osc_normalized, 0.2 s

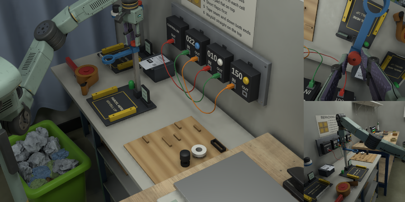R 790 -93 291, 0 -1 -100, 0 100 -1, 27. Camera -363 -1208 1165, 60 54 -60, 64 -77 -6

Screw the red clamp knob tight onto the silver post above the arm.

[0.000, -0.001, 0.000, 0.010, -0.017, -0.596, 0.60]
